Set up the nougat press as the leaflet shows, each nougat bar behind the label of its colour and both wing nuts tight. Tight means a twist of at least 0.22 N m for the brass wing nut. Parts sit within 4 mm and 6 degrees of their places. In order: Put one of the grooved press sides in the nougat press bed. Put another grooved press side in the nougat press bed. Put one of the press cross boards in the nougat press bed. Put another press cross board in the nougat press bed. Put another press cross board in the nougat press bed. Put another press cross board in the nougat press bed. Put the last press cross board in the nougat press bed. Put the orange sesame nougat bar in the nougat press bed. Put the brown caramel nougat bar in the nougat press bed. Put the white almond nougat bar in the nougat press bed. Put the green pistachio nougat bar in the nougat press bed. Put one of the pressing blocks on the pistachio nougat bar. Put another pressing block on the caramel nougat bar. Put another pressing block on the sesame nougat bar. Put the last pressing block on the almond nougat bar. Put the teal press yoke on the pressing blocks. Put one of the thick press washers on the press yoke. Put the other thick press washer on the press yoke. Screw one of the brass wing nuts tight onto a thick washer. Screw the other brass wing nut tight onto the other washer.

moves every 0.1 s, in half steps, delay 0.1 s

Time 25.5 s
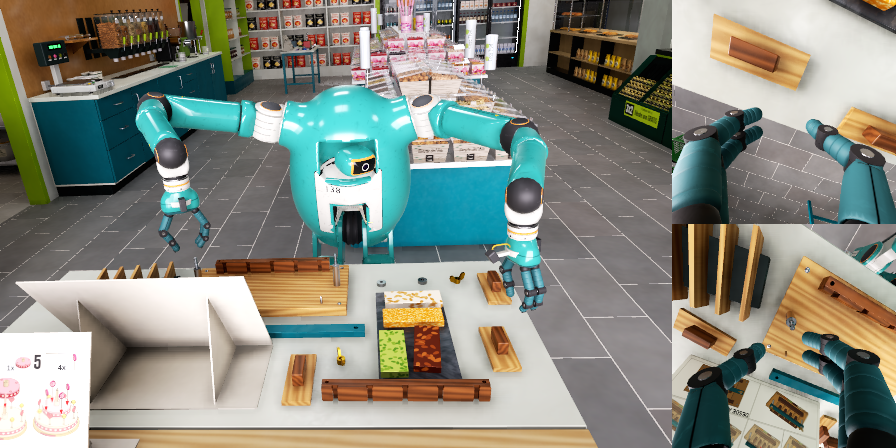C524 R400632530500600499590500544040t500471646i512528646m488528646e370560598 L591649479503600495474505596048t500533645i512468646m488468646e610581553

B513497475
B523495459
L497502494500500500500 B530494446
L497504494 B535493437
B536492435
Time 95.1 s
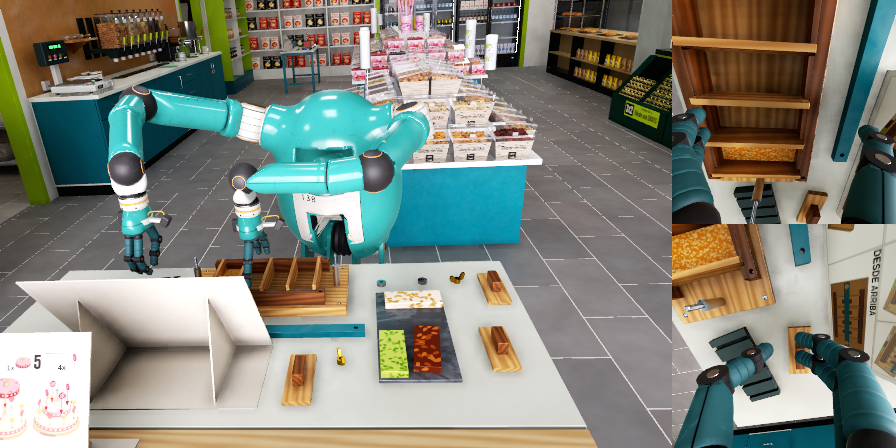C524 R384632504501600501478501402023t500479645i512520647m488519647e369552574 L445646520500600500494500400126t500589637i512412638m488412638e517587516

L595506445501502499500
L596504444501504499500
L594504444
L594504444500502500500
L595506445500502500500
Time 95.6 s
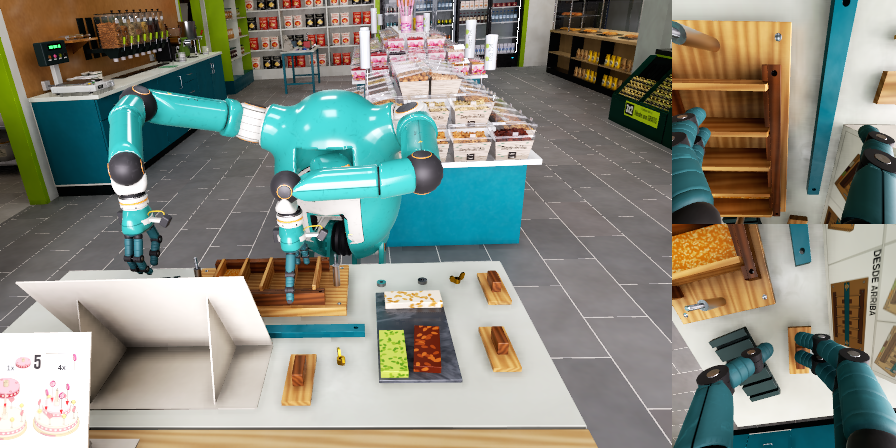C524 R384632504501600501478501402023t500479645i512520647m488519647e369552574 L471647505500600500491500400126t500589637i512412638m488412638e543587510

L595504445501502499500
L594504444501502499500
L594506444501502499500
L594506447500502500500
L595504445500502500500
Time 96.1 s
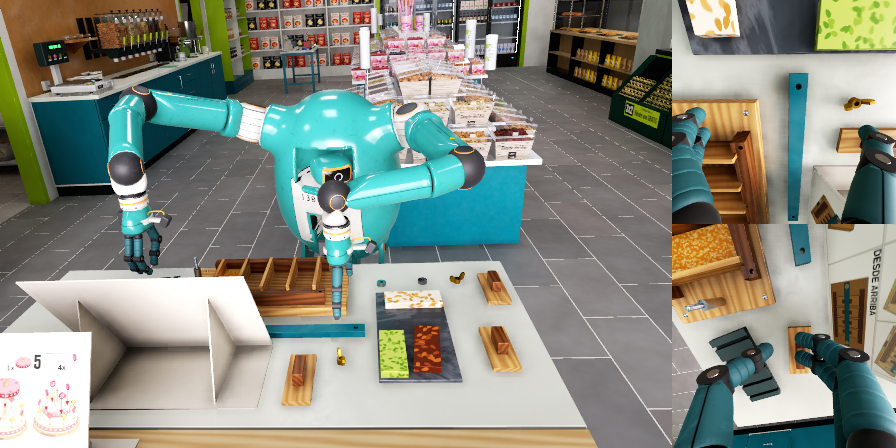C524 R384632504501600501478501402023t500479645i512520647m488519646e369552574 L497649490500600501489501401126t500589637i512412638m488412638e566586512

L596504444500504500500
L596506444
L595508445501502499500
L594508444
L591512447499502499500
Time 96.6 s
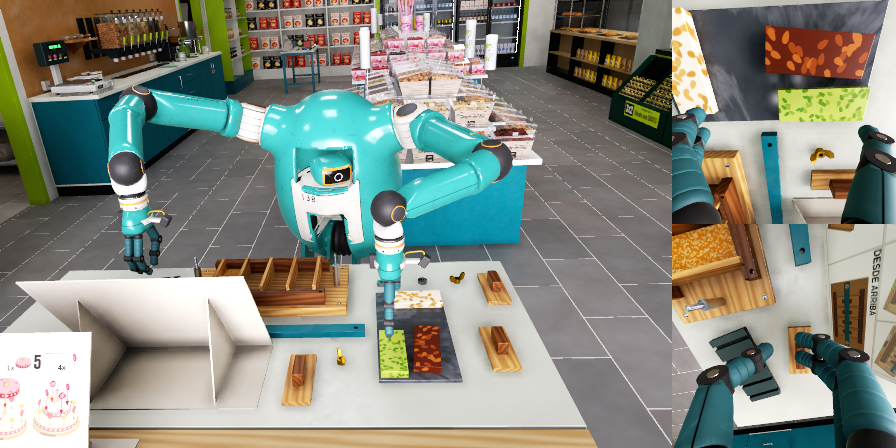C524 R384632504501600501478501402023t500479645i512520647m488519647e369552574 L524650474500600502486502401126t500589637i512412638m488412638e582584517

L585518452499502499500
L560526466500502500500
L530530482
L510520493
L503506497499500499500
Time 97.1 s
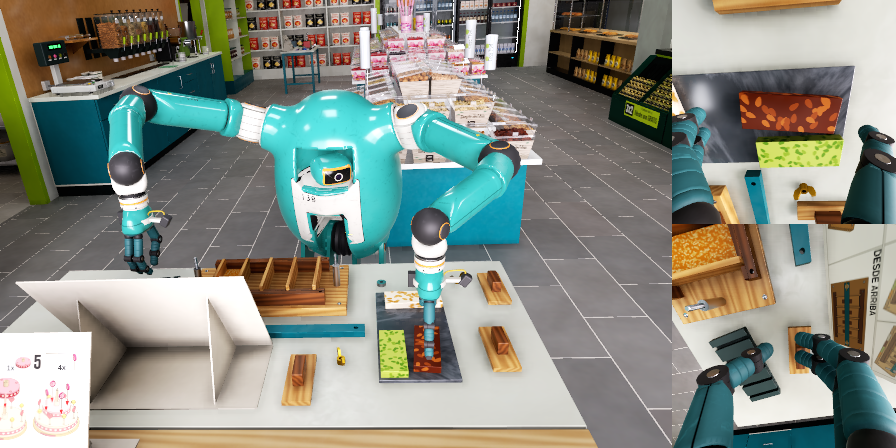C524 R384632504500600501478501402023t500479645i512520647m488519647e369552574 L540656465500600502485502401126t500589637i512412638m488412638e588586520

hold
hold
L496512496t500493504i500505503m500505503
L493524493499500501500t500493505i500506504m500506504
L496534496499502501500t500494504
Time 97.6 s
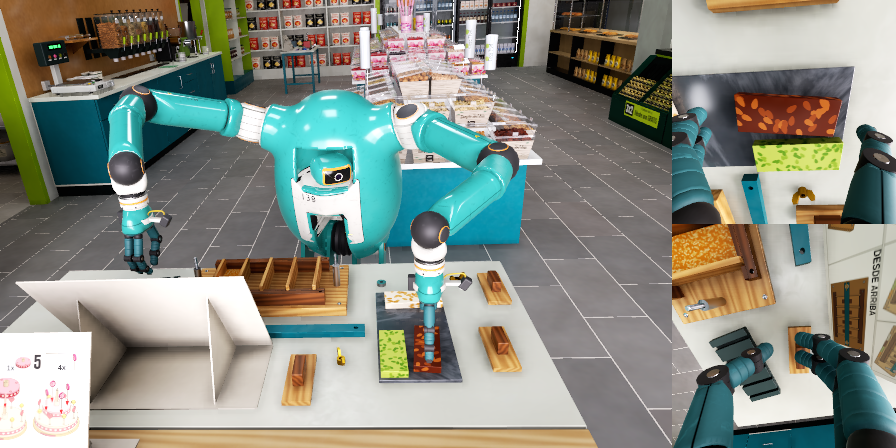C524 R384632504500600501478501402023t500479645i512520647m488519647e369552574 L539658464500600501485501401126t500586639i512414639m488414639e587587520

L497536497499502501500t500495503i500505503m500504503
L499530499t500495503i500505503m500505503
L500522500t500496502i500505503m500505503
L500512500t500496502i500504503m500505503
Li500504503m500505503
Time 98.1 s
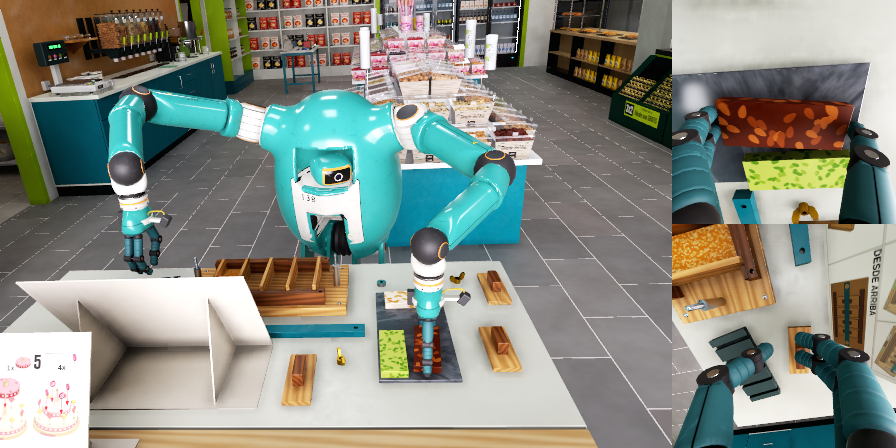C524 R384632504500600501478501402023t500479645i512520647m488519647e369552574 L539666464499600501484501401126t500578644i512422644m488422644e586591519

Lt500502498i500501500m500501500
Lt500489504i500511504m500511504
Lt500473507i500522506m500522506
Lt500460508i500532507m500531507
hold
Lt500458507i500533507m500533507
L500496500
L500488500
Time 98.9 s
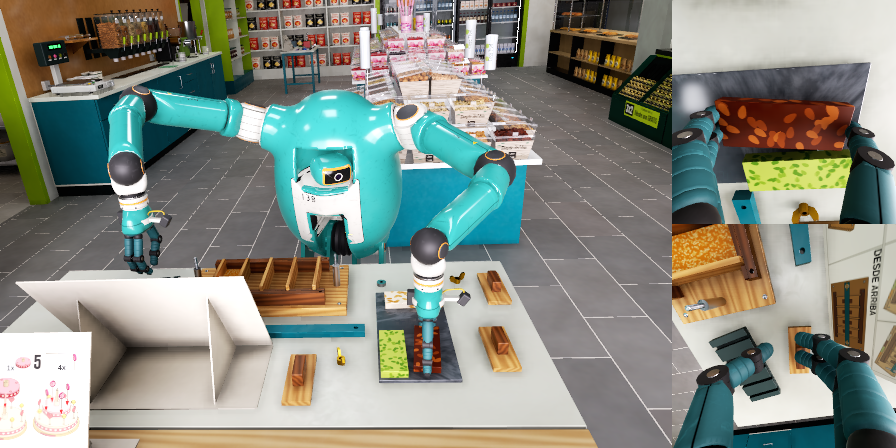C524 R384632504500600501478501402023t500479645i512520647m488519646e369552574 L539666464499600500484500401126t500576645i512425646m488426646e586591519

L497468500
L492448503
L472436514500498500500
L448432524500496500500
L428446532
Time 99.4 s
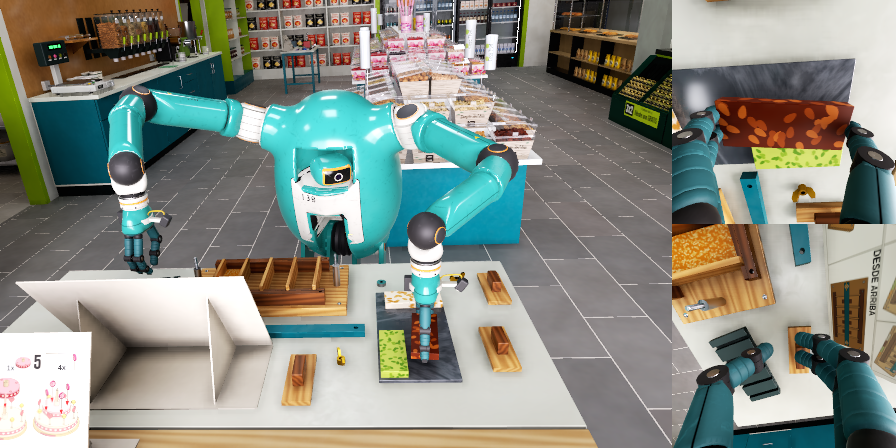C524 R384632504500600501478501402023t500479645i512520647m488519646e369552574 L536656465499600500485500401126t500576645i512425646m488426646e587587519

L415464539500498500500
L411478544
L407486545501496501500
L407492548
L411494549500498500500
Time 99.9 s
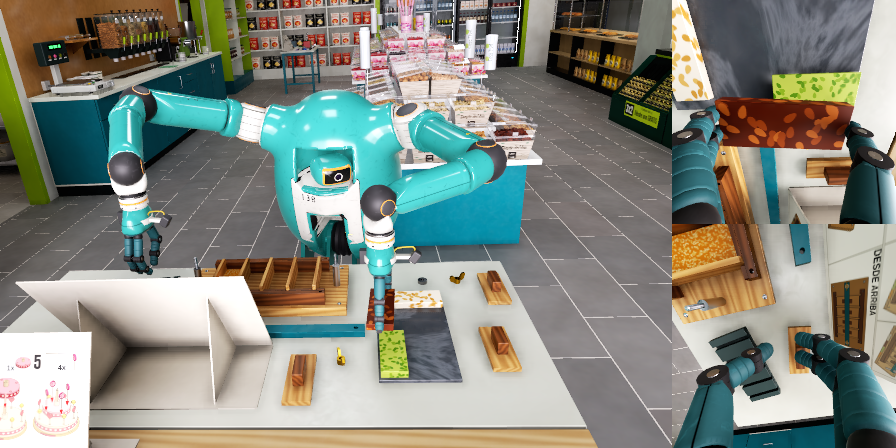C524 R384632504500600501478501402023t500479645i512520647m488519647e369552574 L513647476499600500487500401126t500576645i512425646m488426646e577584515

L412494553500498500500e445498484
L414496558e443498486
L416494561501498501500
L421494565501496501500
L425494569
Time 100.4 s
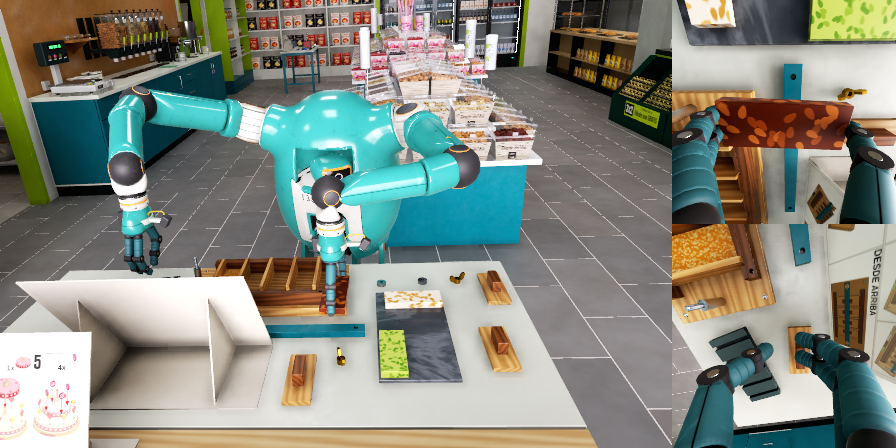C524 R384632504500600501478501402023t500479645i512520647m488519647e369552574 L489645491499600501490501401126t500576645i512425646m488426646e562585510

L426496573500498500500
L429494576
L432494579500498500500
L436496580500496500500
L436498580
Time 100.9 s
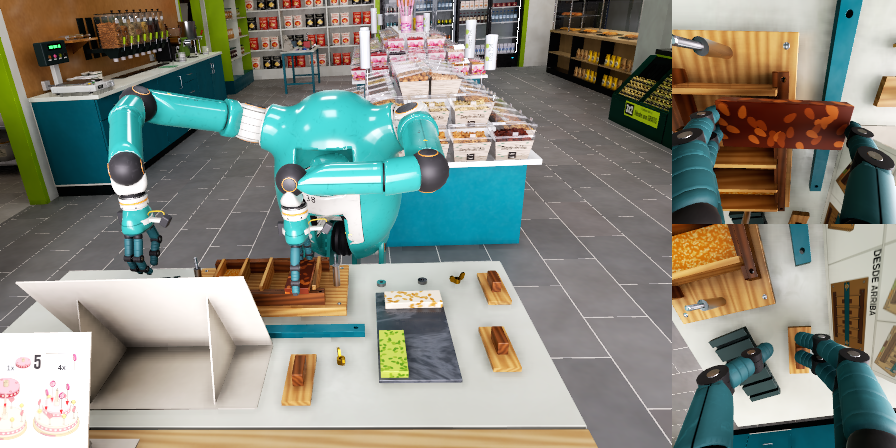C524 R384632504500600501478501402023t500479645i512520647m488519647e369552574 L471644509499600501492500400126t500576645i512425646m488426646e544586510

L439504578501498501500
L445510569
L463520548
L482526524499498501500
L493520510
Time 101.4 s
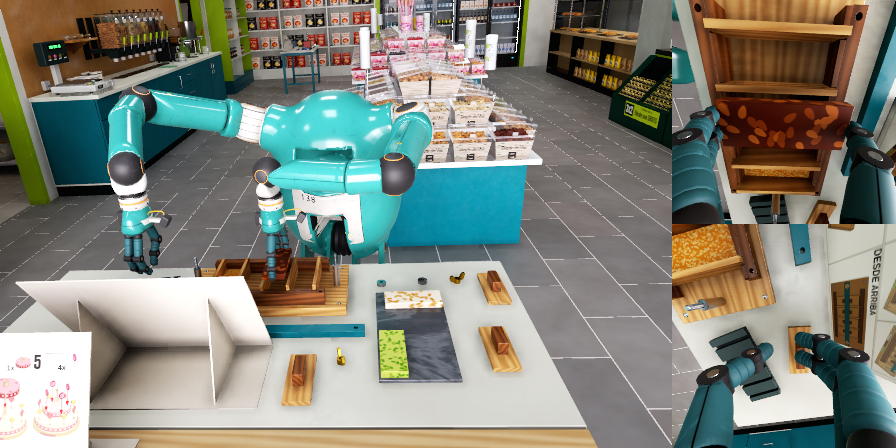C524 R384632504500600501478501402023t500479645i512520647m488519646e369552574 L454646530499600501494501400126t500576645i512425646m488426646e527588513

hold
hold
hold
L503500500
L506502503501502499500
L508502503
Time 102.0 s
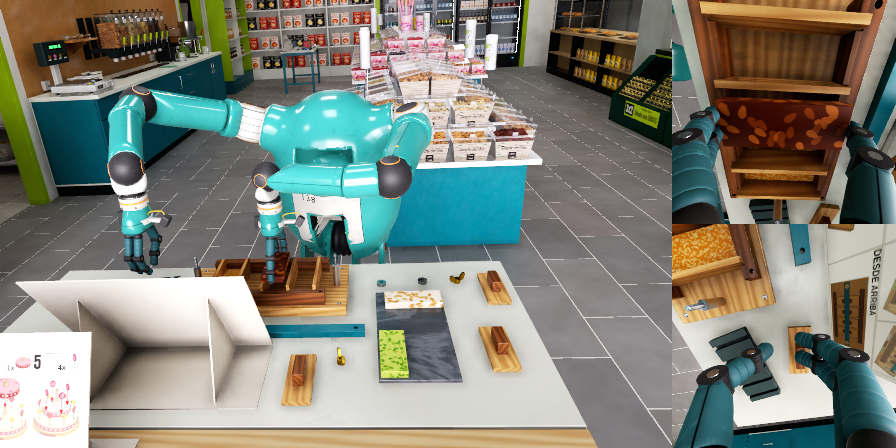C524 R384632504500600501478501402023t500479645i512520647m488519647e369552574 L453649531499600500495500400126t500576645i512425646m488426646e527590513

L506506503499500499500
L504508501
L501510501
L500510500
L500512500
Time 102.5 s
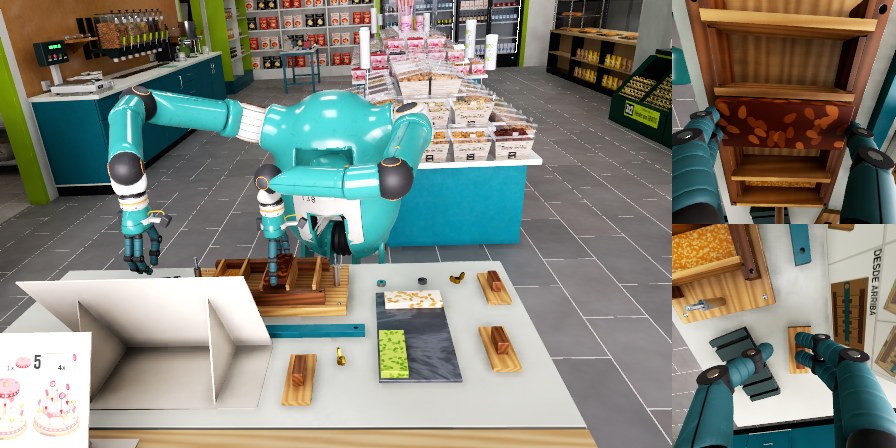C524 R384632504500600501478501402023t500479645i512520647m488519646e369552574 L455651532500600500494500400126t500576645i512425646m488426646e527591513

L500510500
L500510500
L500510500
L500508500
hold
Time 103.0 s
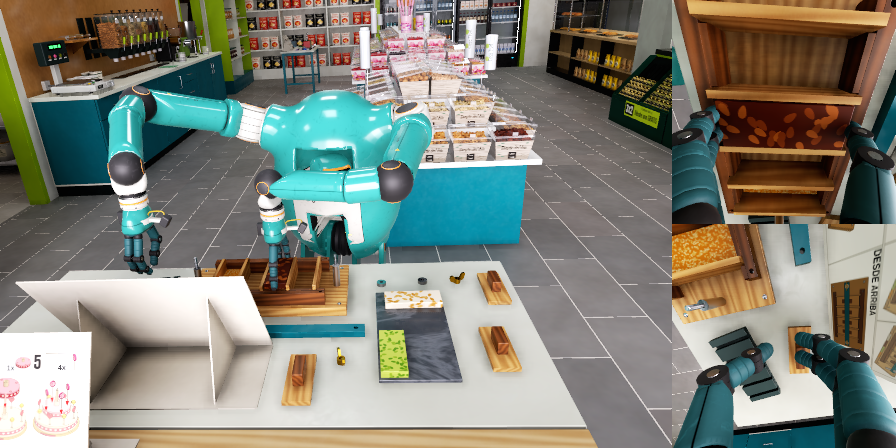C524 R384632504500600501478501402023t500479645i512520647m488519647e369552574 L455654532500600500494500400126t500576645i512425646m488426646e527592513

hold
Lt500470507i500522506m500523506
L500500500t500492503i500506502m500506502
Lt500501500i500499500m500499500
Lt500502499i500498499m500498499
Lt500502499i500497499m500497499
L500496500500502500500t500503498i500496498m500496498
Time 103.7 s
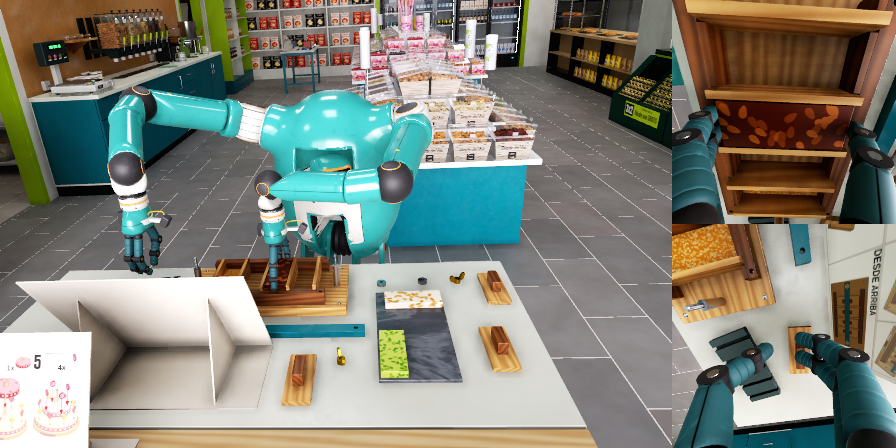C524 R384632504500600501478501402023t500479645i512520647m488519647e369552574 L455654532500600500494500400126t500578644i512423645m488424645e527593513

L507478499500506500500t500511493i500488492m500487492
L520460494500514500500i500490493m500490493
L552464487500530500500i500494495
L585478480500544500500t500502498
L602492475500552500500
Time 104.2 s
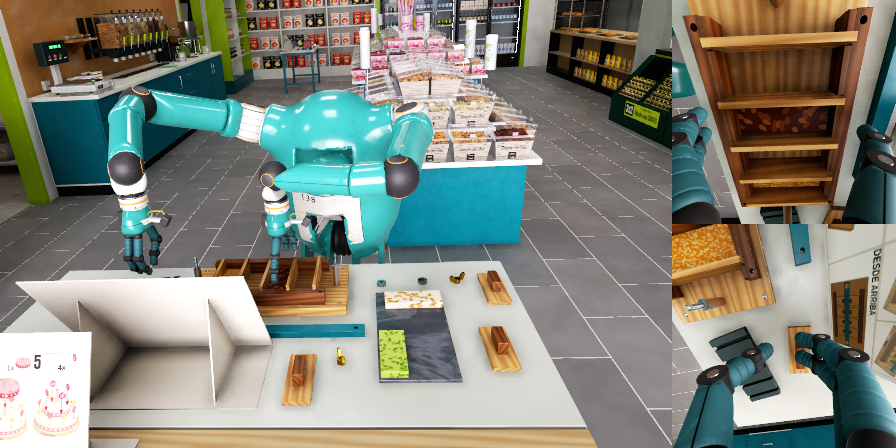C524 R384632504501600501478501402023t500479645i512520647m488519647e369552574 L458649531500600500486500401126t500588638i512413639m488413639e533589511

L605498475501554499500
L606502473501556499500
L603504473501554499500
L605506475501554499500
L608508475501556499500
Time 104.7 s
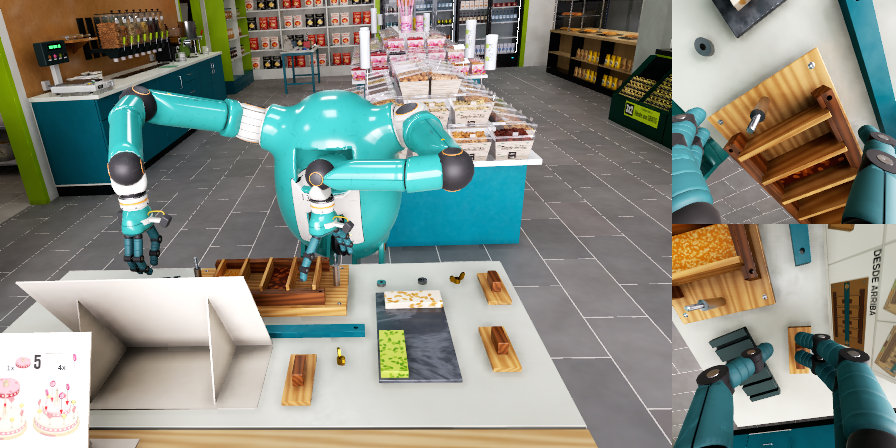C524 R384632504501600501478501402023t500479645i512520647m488519647e369552574 L489647524499600500436500423126t500589637i512413638m488412638e563586511

L605508475500554500500
L603506473500554500500
L605508472501556499500e599470551
L603510473503554500500
L600514476501552501500
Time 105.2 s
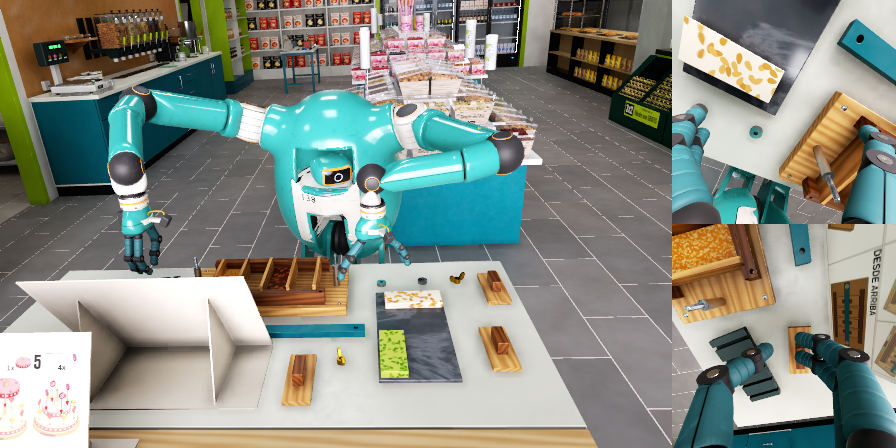C524 R384632504501600501478501402023t500479645i512520647m488519647e369552574 L518649517499600501406500466126t500589637i512413638m488412638e592580522

L592520479500550500500
L564526485499536499500
L534530492501522499500
L513520496501510499500m500501501
L503508497
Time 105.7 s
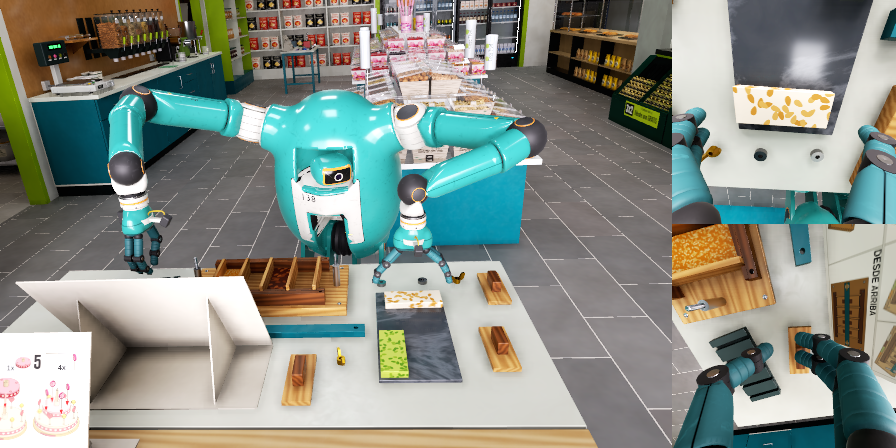C524 R384632504500600501478501402023t500479645i512520647m488519647e369552574 L538655512499600501400499502126t500589637i512413638m488412638e607577534

hold
hold
L497512500497500500500t500497502i500502502m500504503
L494524500t500496503m500505504
L494532500497500500500i500503503m500505504
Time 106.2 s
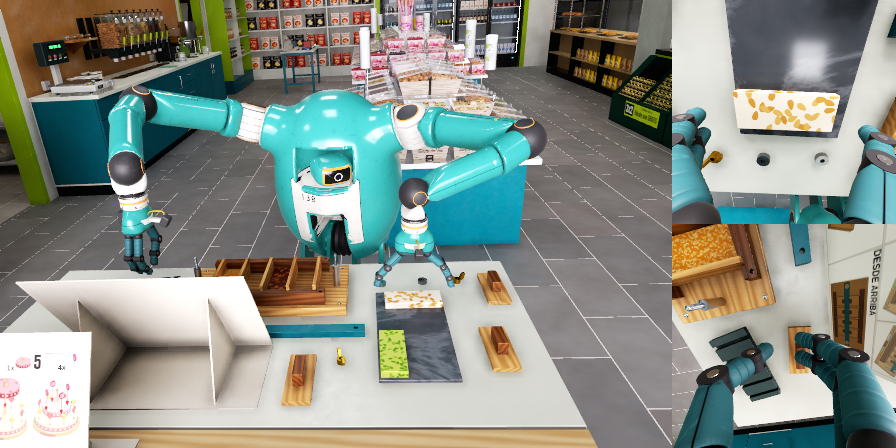C524 R384632504500600501478501402023t500479645i512520647m488519647e369552574 L539658512500600501400500504126t500588637i512413638m488413639e607578534

L497536500496500499500t500497503i500504503m500506504
L500532500t500496503i500505503m500508504
L500522500t500495503i500506503m500508504
Lt500494503i500505503m500507502
Lt500495503m500501501
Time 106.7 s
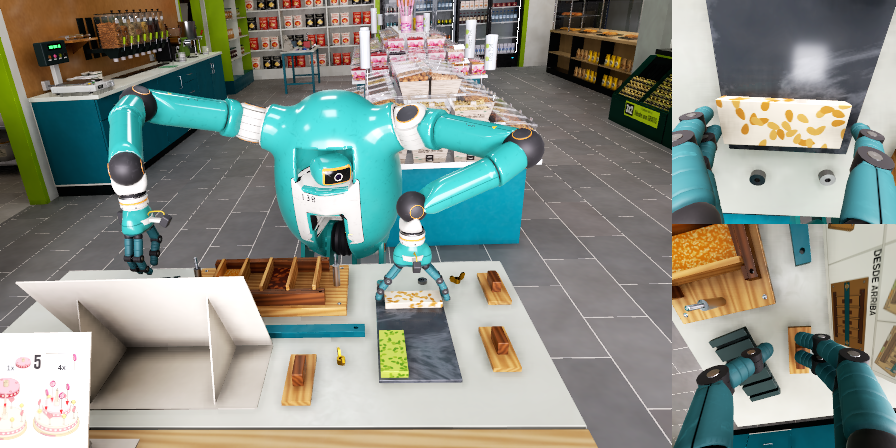C524 R384632504500600501478501402023t500479645i512520647m488519647e369552574 L538666512500600499400500504126t500582642i512419642m488423645e605583533

L500500500i500503502m500499500
Lt500502499i500504503
Li500505502
Li500506502
Lt500491504i500506502m500507503
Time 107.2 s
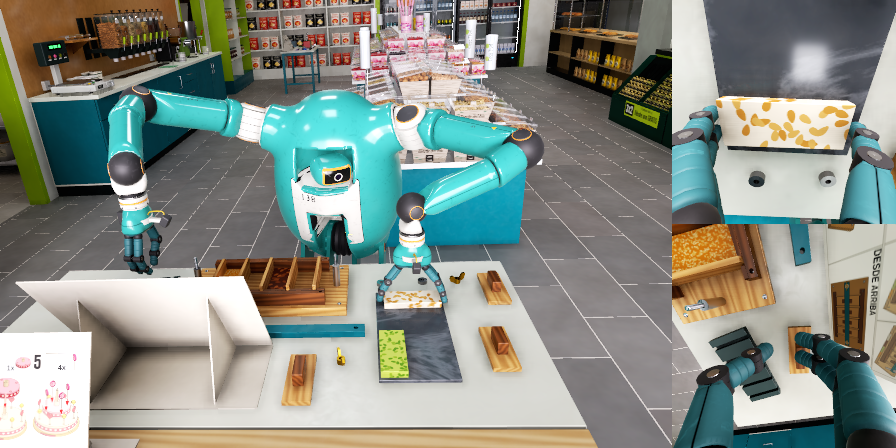C524 R384632504500600501478501402023t500479645i512520647m488519647e369552574 L538666512500600499400500504126t500581643i512424646m488423645e605583533

Lt500475508i500517505m500519506
Lt500461509i500529507m500530507
Lt500457508i500534507m500532506
L500496500t500457508i500535507m500533506
L500488500500498500500
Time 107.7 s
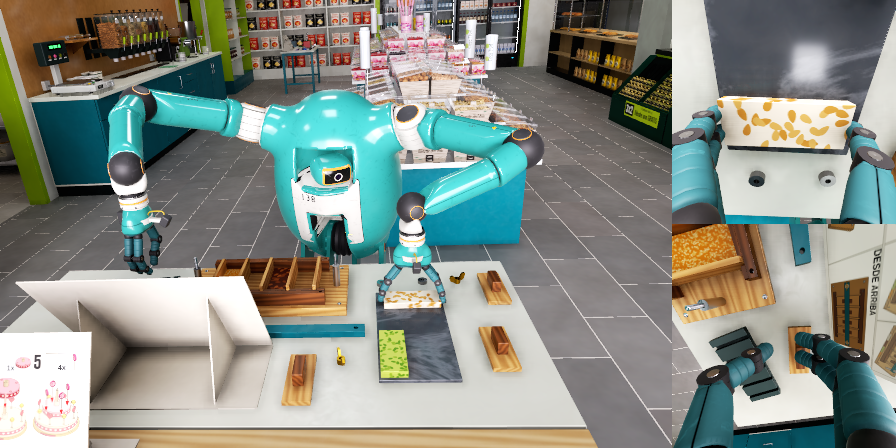C524 R384632504500600501478501402023t500479645i512520647m488519647e369552574 L538666512500600499400500504126t500577644i512427647m488427647e605583533

L490470501500490500500
L477452506500482500500i500534506e489478489
L452442514500468500500e472480474
L429440520500454500500
L414440524500448500500
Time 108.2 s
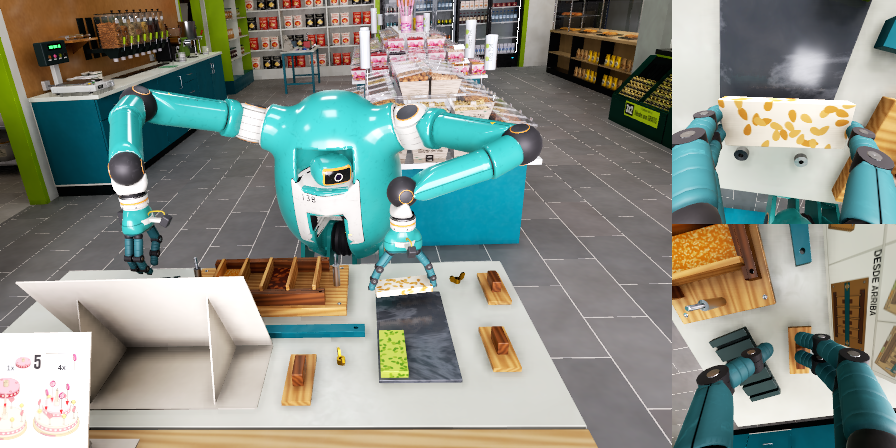C524 R384632504500600501478501402023t500479645i512520647m488519647e369552574 L530655514500600499401500485126t500578644i512428647m488428647e603579530

L409446525500446500500
L408448527500446500500
L408450527501446501500e412490454
L407450525500444503500e407484460
L405452527499444501500e401484466
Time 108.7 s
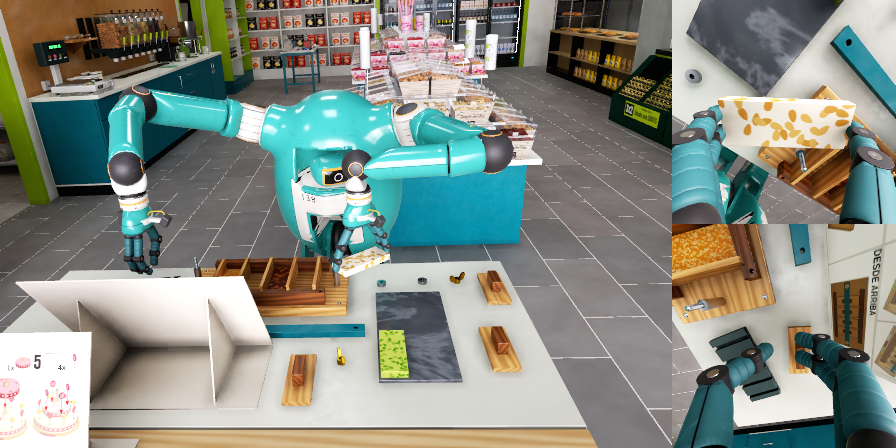C524 R384632504500600501478501402023t500479645i512520647m488519647e369552574 L506640521500600499421500438126t500578644i512428647m488428647e582579517

L404458528500446500500e397486473
L402466529501446501500e394486478
L402488529500446503500
L405512527499446501500
L428544518499448501500
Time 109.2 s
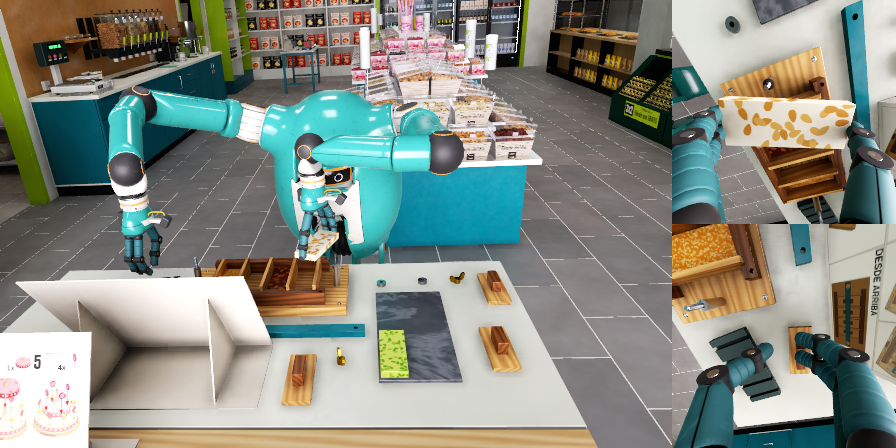C524 R384632504500600501478501402023t500479645i512520647m488519647e369552573 L479633529500600499462499407126t500578644i512428647m488428647e554576509

L453572513499452501500
L480572508501464501500
L496552501500480503500
L500526500499492501500
L501508501
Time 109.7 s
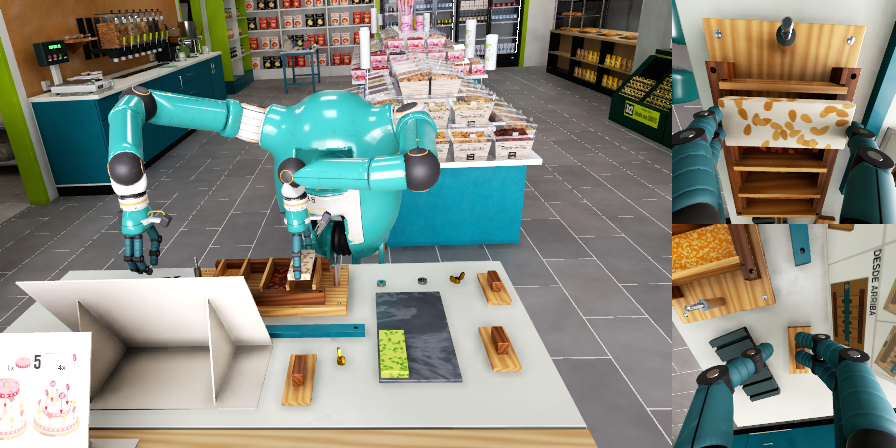C524 R384632504500600501478501402023t500479645i512520647m488519647e369552574 L470648531500600499494499400126t500578644i512428647m488428647e541585510

L500500500
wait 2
L503502503501500499500
L504504504
L504508504501500499500
L503510503
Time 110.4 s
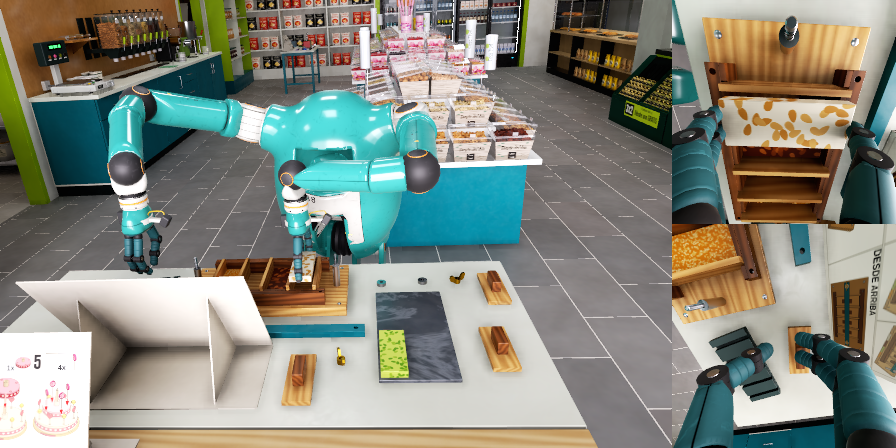C524 R384632504500600501478501402023t500479645i512520647m488519647e369552574 L470649531501600500495500400126t500578644i512428647m488428647e541586510

L501510501t500458508i500535506m500532506
L500510500
L500512500
L500512500
L500510500
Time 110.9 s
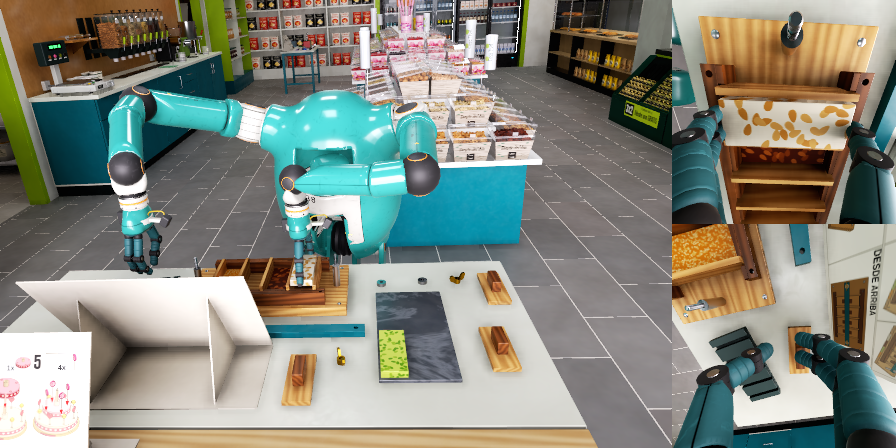C524 R384632504500600501478501402023t500479645i512520647m488519647e369552574 L471652532501600500495500400126t500578644i512428647m488428647e541588510

L500510500
L500508500
L500504500
L500498500
L500498500
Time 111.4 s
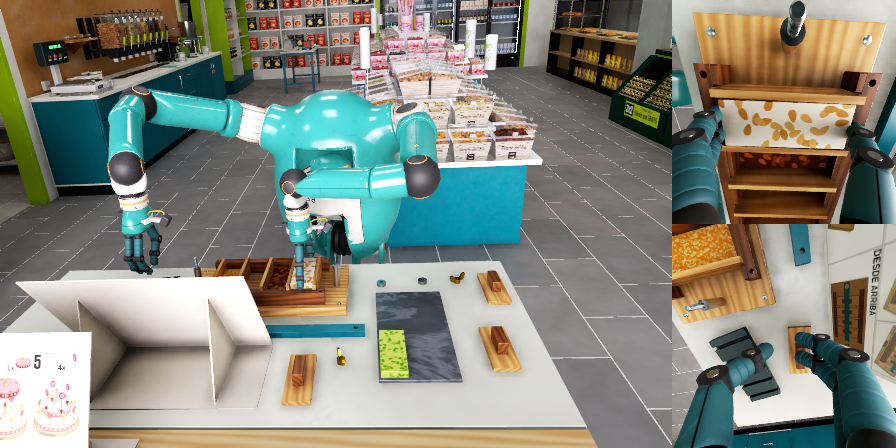C524 R384632504500600501478501402023t500479645i512520647m488519647e369552574 L471654532501600501495501400126t500578644i512428647m488428647e541589510

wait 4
Lt500477507i500519505m500518505
L500498500t500498501i500502501m500502501
Lt500501500i500499500m500499500
Lt500502499i500497499m500498499
Lt500502498i500497498m500497498
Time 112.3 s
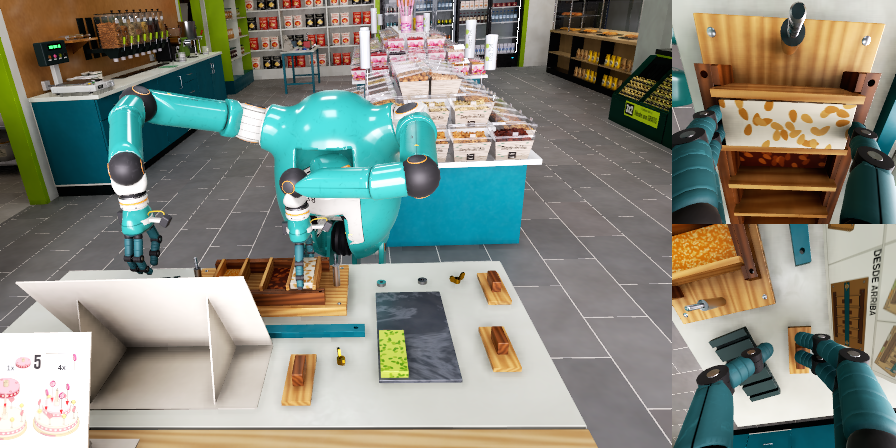C524 R384632504500600501478501402023t500479645i512520647m488519647e369552574 L471654532501600500495500400126t500580643i512427647m488427647e541589510

L500496500t500506496i500493496m500493496
L501478496t500509493i500488492m500487492
L504462487t500507495
L514464458t500503497
L526476427
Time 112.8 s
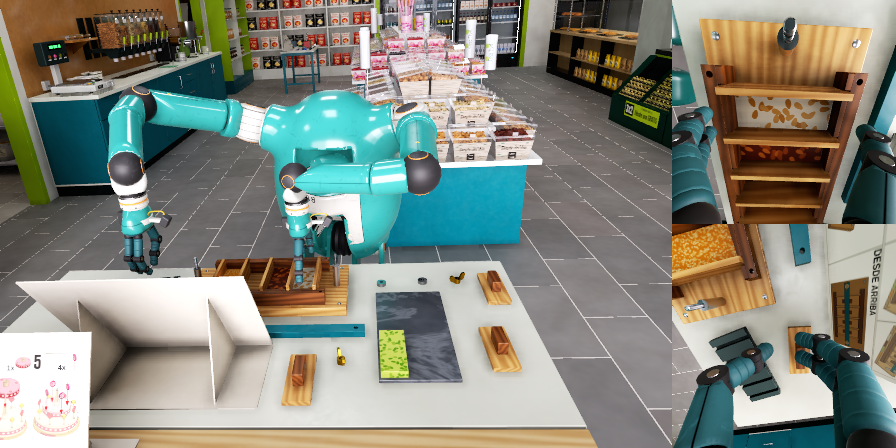C524 R384632504500600501478501402023t500479645i512520647m488519647e369552574 L471649530501600500495500400126t500588637i512416640m488416640e542586510

L531490410
L534502407i500499500
L536506405
L538506405500500500500t500500501
L544506411
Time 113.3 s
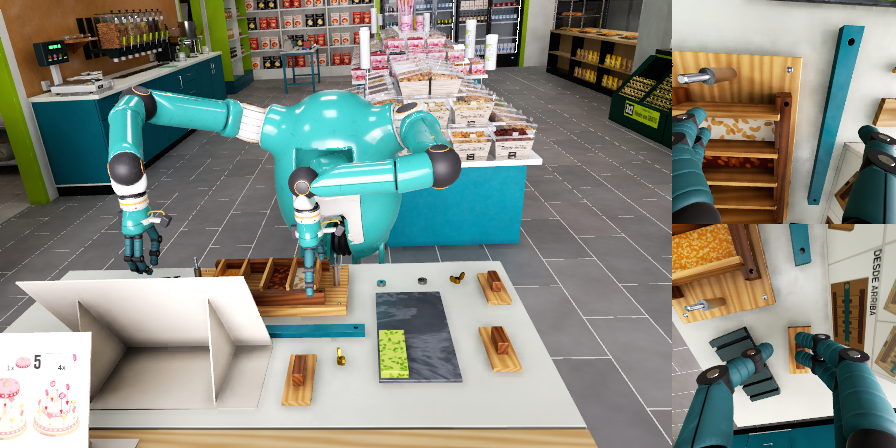C524 R384632504501600501478501402023t500479645i512520647m488519647e369552574 L480647507501600500495500400126t500589636i512412638m488413638e554584509

L551508412
L557508418500500500500
L564508422
L570508428499500501500
L572508431
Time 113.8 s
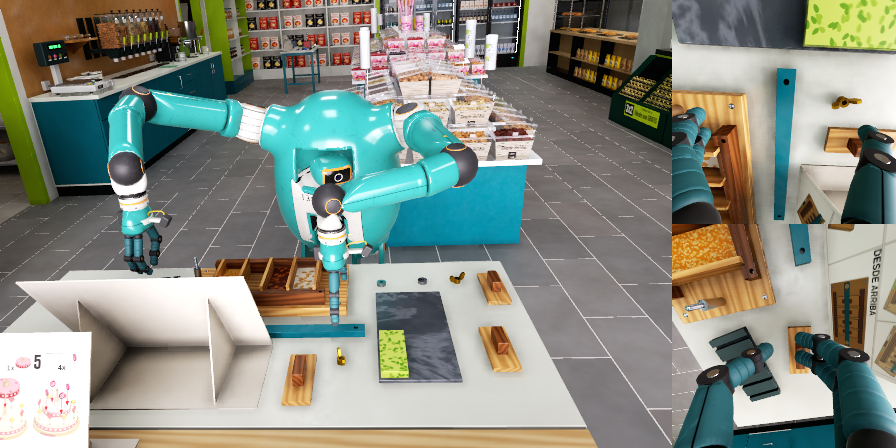C524 R384632504500600501478501402023t500479645i512520647m488519647e369552574 L494649484501600501494501400126t500589637i512412638m488413638e563584511

L574508435500500500500
L578510437
L575514442500500500500
L565520449
L544528465
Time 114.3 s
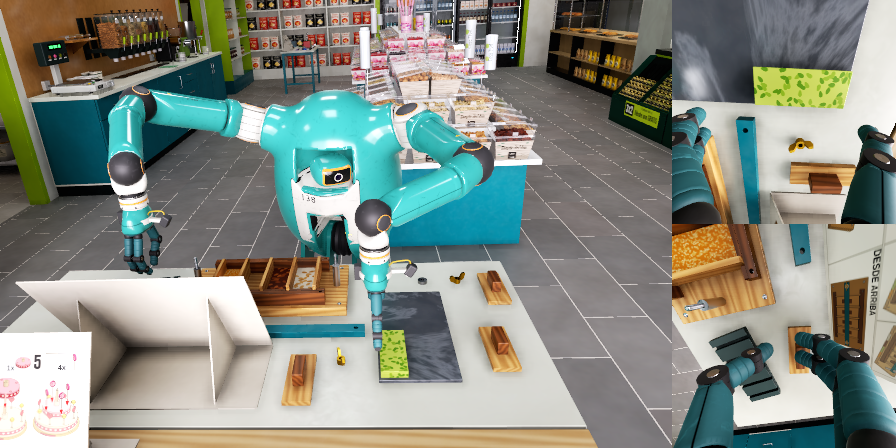C524 R384632504501600501478501402023t500479645i512520647m488519647e369552574 L515652466500600502494502400126t500589637i512412638m488413638e572585513

L520532483
L506520494
L501506499
hold
hold
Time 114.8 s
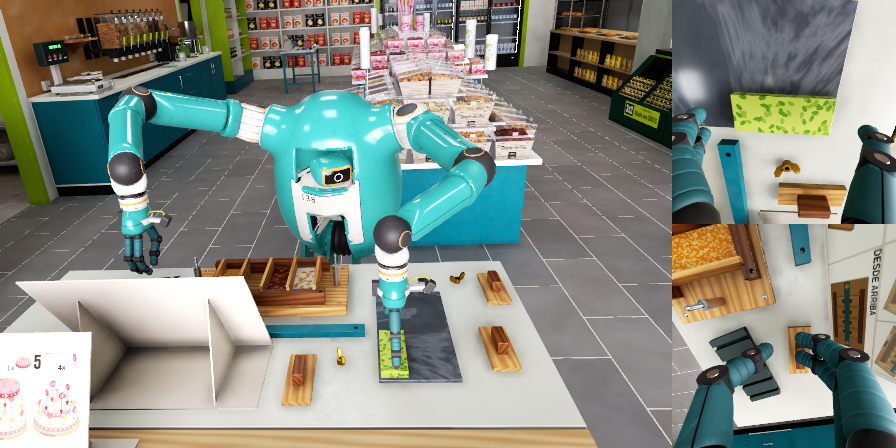C524 R384632504500600501478501402023t500479645i512520647m488519647e369552574 L521657461500600502494502400126t500589637i512412638m488413638e572587513

R479514499t500496500i500504500m500504500 L499520501499500501500t500494504i500505503m500504503
R456528496499500501500t500488500i500511500m500511500 L494540503t500493505i500506504m500505504
R436542493497500500500m500511500 L497544503499498501500t500493504m500505503
R422550490497500500500t500493500 L499534501t500494503i500505503m500506503
R419558493496500501500 L500520500t500495502i500505503m500506503
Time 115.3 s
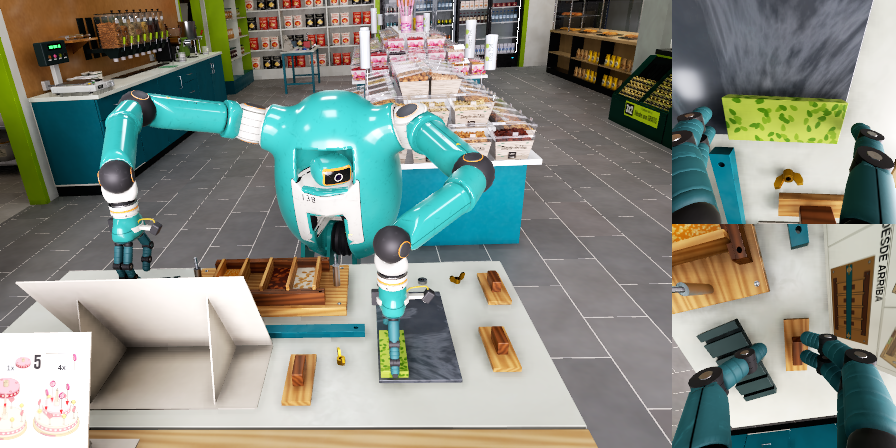C524 R376638503500600500479500402041t500470645i512528647m488528647e367556574 L521664461499600500495500400126t500582642i512417642m488417641e572591514

R428558493 L500506500i500505503
R452552494e501530487 Lt500498501i500505503m500503502
R477544497499500501500e503520489 Lt500504498i500505502m500503502
R492526500e500510497 Li500501500m500503502
R497508500 Lm500504502
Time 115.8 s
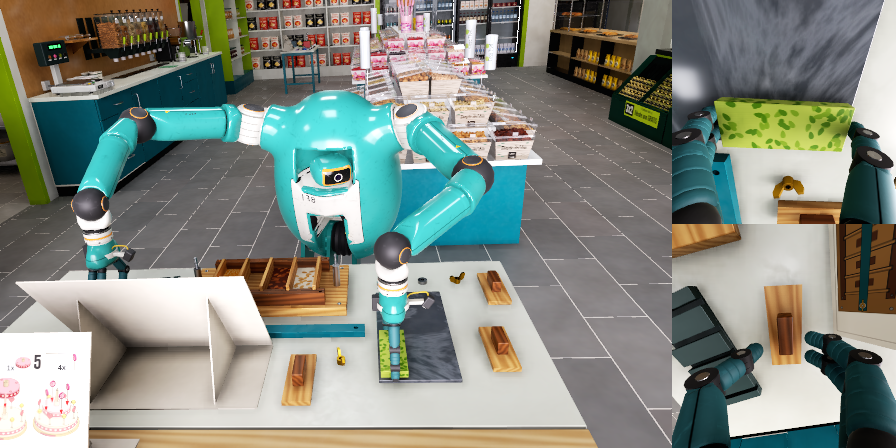C524 R360651501500600498478498402046t500468645i512531647m488531647e367565571 L520666461499600500495500400126t500578643i512423645m488422644e572592514

Lm500505501
Lt500490505i500503502m500505502
Lt500475509i500515505m500515505
Lt500461510i500527507m500527507
L499496501t500459508i500529506m500533506
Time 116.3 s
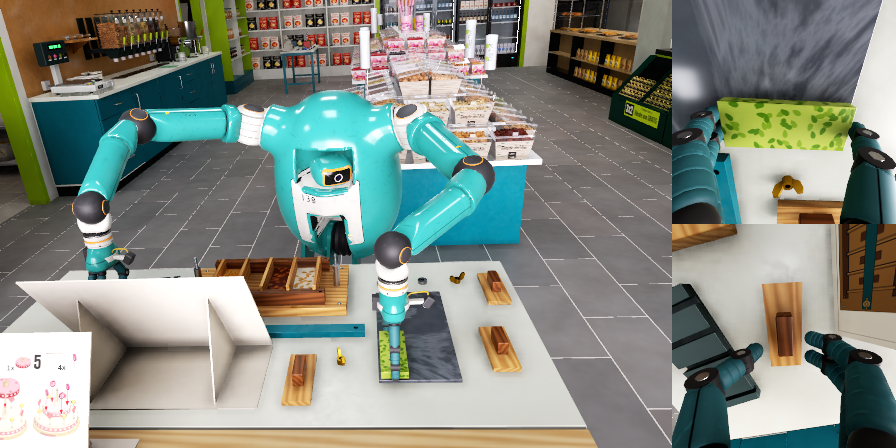C524 R360653501499600498478497402046t500468645i512531647m488531647e366566571 L521666461499600500495500400126t500578644i512426646m488426646e572592514

L499488501t500456508i500532507m500536506
L499470501
L493450504
L474438520501500501500
L453436538
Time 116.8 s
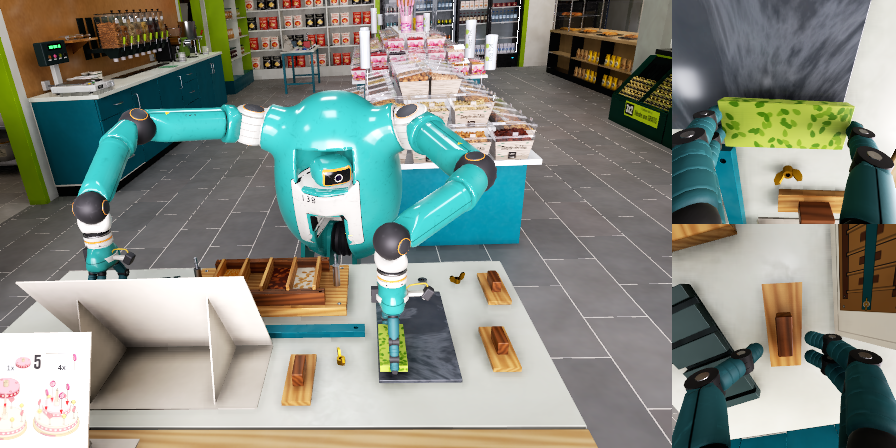C524 R360653501499600498478497402046t500468645i512531647m488531647e366566571 L520660462499600500495500400126t500578644i512428647m488428647e573589513

L439448552
L432464559e479478493
L425476563
L422482566
L423490568
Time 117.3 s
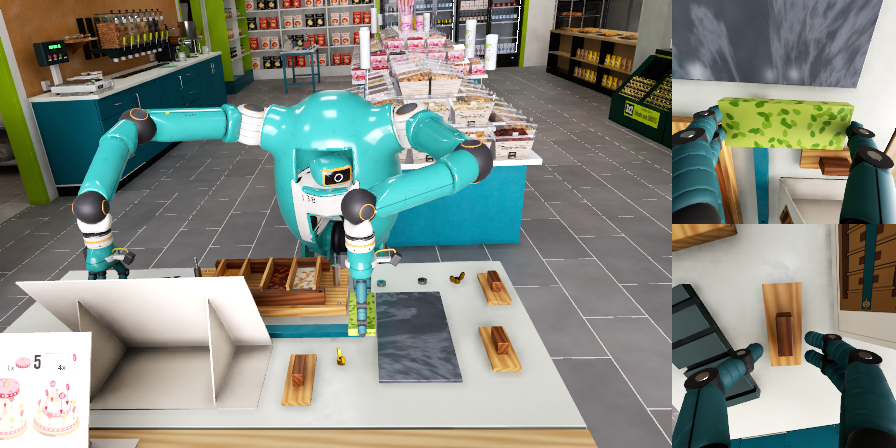C524 R360653501499600497478497402046t500468645i512531647m488531647e367566571 L503647476498600500495500400126t500578644i512428647m488428647e569582512

L423492568
L422494566
L422494566
L422494566
L422494566t500457508m500536506
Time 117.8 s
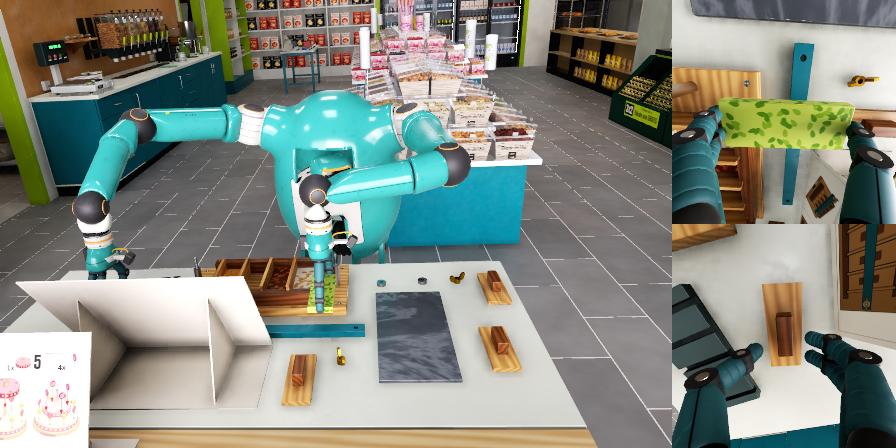C524 R360653501499600498478498402046t500468645i512531647m488531647e367566571 L482645494499600501495501400126t500578644i512428647m488428647e556583509

L423496568
L423496568
L422494566
L422494566
L423496568
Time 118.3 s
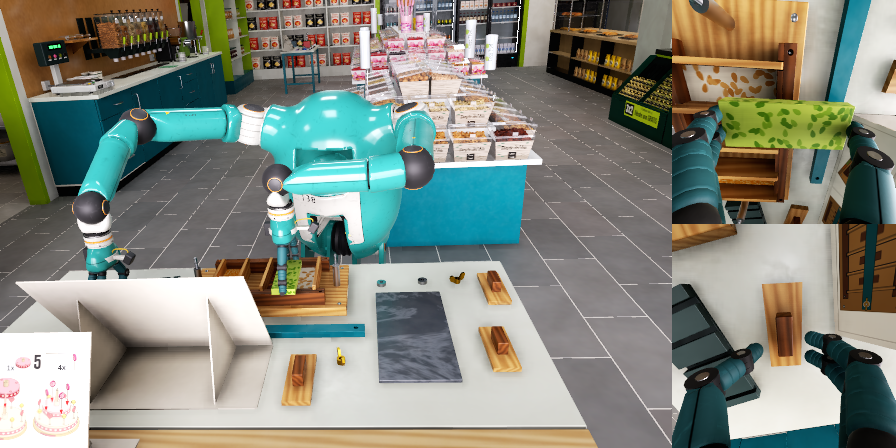C524 R360653501499600498478498402046t500468645i512531647m488531647e367566571 L461644513499600501495501400126t500578644i512428647m488428647e536583510

L425500566
L428504563
L433510558
L455518539
L477524520
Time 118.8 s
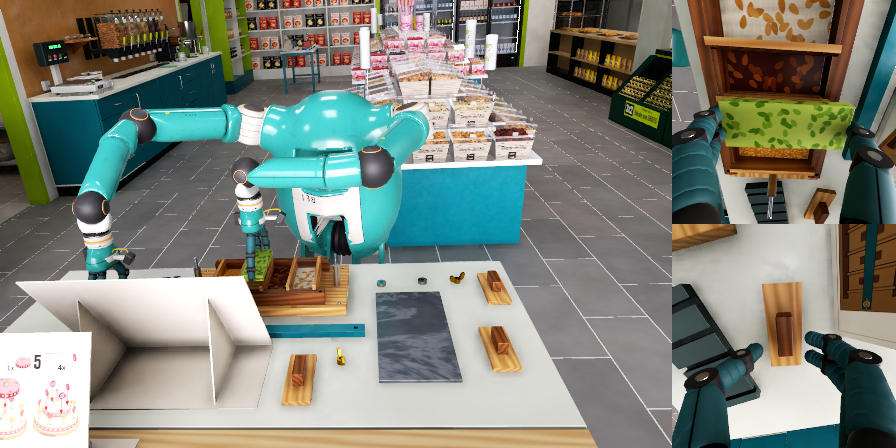C524 R360653501499600498478498402046t500468645i512531647m488531647e367566571 L440645530499600501495501400126t500578644i512428647m488428647e515584517

L493518507500500503500
hold
Lt500458508m500537506
hold
L500500500499500499500
